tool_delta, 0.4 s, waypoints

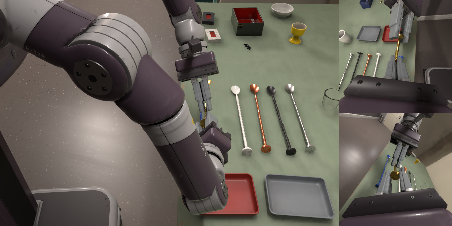R 80 540 523, 11 26 96, 64 -76 14, 24. L 84 553 592, 20 69 -70, -95 30 2, 6. Camera 665, 0 70 72, 100 0 0

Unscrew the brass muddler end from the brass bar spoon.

R500500500501500401476 L500500500500500500494
